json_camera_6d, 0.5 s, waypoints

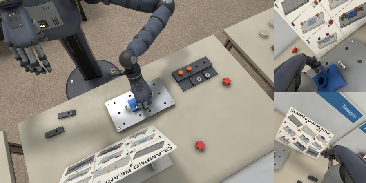R -273 -114 529, 5 41 91, 26 87 -41, 96, tips 15 -12 123, 21 106 124, 4 106 125, -13 107 122, -28 104 102. L 10 45 825, 6 41 91, -44 -81 39, 57, tips 15 -9 125, 24 -81 126, 7 -81 126, -10 -42 56, -22 -42 51. Base. Camera 825, -5 -41 -91
{"right": {"position": [-0.273, -0.114, 0.529], "rotation": [0.963, -0.260, 0.065, 0.264, 0.874, -0.407], "gripper": 0.096, "thumb": [0.015, -0.012, 0.123], "index": [0.021, 0.106, 0.124], "middle": [0.004, 0.106, 0.125], "ring": [-0.013, 0.107, 0.122], "little": [-0.028, 0.104, 0.102]}, "left": {"position": [0.010, 0.045, 0.825], "rotation": [-0.895, 0.427, -0.128, -0.441, -0.807, 0.392], "gripper": 0.057, "thumb": [0.015, -0.009, 0.125], "index": [0.024, -0.081, 0.126], "middle": [0.007, -0.081, 0.126], "ring": [-0.010, -0.042, 0.056], "little": [-0.022, -0.042, 0.051]}, "base": [0.000, 0.000, 0.000]}

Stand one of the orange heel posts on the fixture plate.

{"right": {"position": [-0.273, -0.115, 0.529], "rotation": [0.963, -0.260, 0.065, 0.264, 0.874, -0.408], "gripper": 0.096, "thumb": [0.015, -0.012, 0.123], "index": [0.021, 0.106, 0.124], "middle": [0.004, 0.106, 0.125], "ring": [-0.013, 0.107, 0.122], "little": [-0.028, 0.104, 0.102]}, "left": {"position": [0.048, -0.011, 0.773], "rotation": [-0.895, 0.428, -0.128, -0.442, -0.807, 0.391], "gripper": 0.068, "thumb": [0.015, -0.005, 0.125], "index": [0.024, -0.088, 0.126], "middle": [0.007, -0.088, 0.125], "ring": [-0.010, -0.041, 0.063], "little": [-0.021, -0.040, 0.056]}, "base": [0.000, 0.000, 0.000]}
